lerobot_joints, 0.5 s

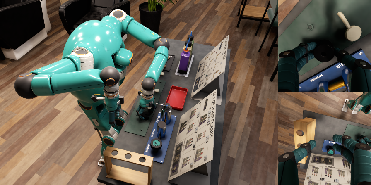R joints 99 121 -78 126 -67 94 102, 269 -434 1092, 0 0 -100, -26 97 0, 36, tips 0 -27 145, 12 26 147, -12 26 147. L joints 89 6 -83 82 -100 79 142, 333 -149 832, -3 -3 -100, 67 74 -4, 35, tips 0 26 145, 12 -25 147, -12 -26 147. Torso joints 482. Base. Camera 572 -1028 1866, -22 69 -69, 95 31 0
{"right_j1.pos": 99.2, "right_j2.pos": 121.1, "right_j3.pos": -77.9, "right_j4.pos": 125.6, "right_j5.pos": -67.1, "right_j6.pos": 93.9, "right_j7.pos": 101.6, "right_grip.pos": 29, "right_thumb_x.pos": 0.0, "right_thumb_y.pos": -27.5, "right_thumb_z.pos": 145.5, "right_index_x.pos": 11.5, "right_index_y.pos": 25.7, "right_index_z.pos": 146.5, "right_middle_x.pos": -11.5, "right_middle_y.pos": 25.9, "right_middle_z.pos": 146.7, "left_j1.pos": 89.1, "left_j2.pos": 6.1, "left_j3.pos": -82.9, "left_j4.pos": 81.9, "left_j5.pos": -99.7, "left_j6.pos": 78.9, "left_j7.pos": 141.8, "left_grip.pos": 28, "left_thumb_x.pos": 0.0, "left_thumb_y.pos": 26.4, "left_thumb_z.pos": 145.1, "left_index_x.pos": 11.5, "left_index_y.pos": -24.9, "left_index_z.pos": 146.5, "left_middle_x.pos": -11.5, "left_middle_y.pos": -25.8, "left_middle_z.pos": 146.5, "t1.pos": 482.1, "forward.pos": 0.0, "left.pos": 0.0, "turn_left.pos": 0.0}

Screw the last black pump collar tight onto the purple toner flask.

{"right_j1.pos": 99.2, "right_j2.pos": 121.1, "right_j3.pos": -77.8, "right_j4.pos": 125.6, "right_j5.pos": -67.0, "right_j6.pos": 93.9, "right_j7.pos": 101.7, "right_grip.pos": 28, "right_thumb_x.pos": 0.0, "right_thumb_y.pos": -27.3, "right_thumb_z.pos": 145.5, "right_index_x.pos": 11.5, "right_index_y.pos": 25.8, "right_index_z.pos": 146.5, "right_middle_x.pos": -11.5, "right_middle_y.pos": 26.1, "right_middle_z.pos": 146.6, "left_j1.pos": 93.1, "left_j2.pos": 15.7, "left_j3.pos": -77.3, "left_j4.pos": 92.6, "left_j5.pos": -94.6, "left_j6.pos": 84.6, "left_j7.pos": 148.8, "left_grip.pos": 16, "left_thumb_x.pos": 0.0, "left_thumb_y.pos": 11.5, "left_thumb_z.pos": 140.7, "left_index_x.pos": 11.5, "left_index_y.pos": -13.9, "left_index_z.pos": 143.5, "left_middle_x.pos": -11.5, "left_middle_y.pos": -14.8, "left_middle_z.pos": 144.0, "t1.pos": 482.2, "forward.pos": -0.1, "left.pos": -0.1, "turn_left.pos": 0.0}
